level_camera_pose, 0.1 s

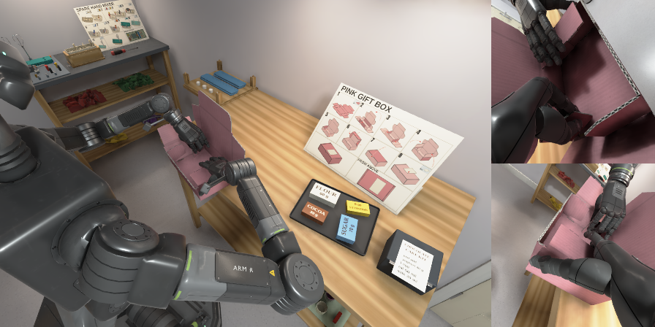R -105 670 545, -8 99 12, -57 -14 81, 91, tips 83 39 105, 27 143 97, -1 147 109, -17 144 98, -40 123 85. L -210 671 730, 17 97 17, -73 1 68, 0, tips 15 -38 123, 20 -51 126, 4 -49 123, -12 -46 120, -27 -88 110. Base. Camera 1530, 0 72 70, 100 0 0
R474668386492599512443486581091t500500500i500500500m500500500r500500500l500500500 L447668432517597517427501568000t500500500i500500500m500500500r500500500l500500500 B500500500

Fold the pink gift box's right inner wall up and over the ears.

R474668386492599512443486581089m502498502r500501500 L448668433517597517427501568000t505470485i499520491m500505497r500501499l500499499
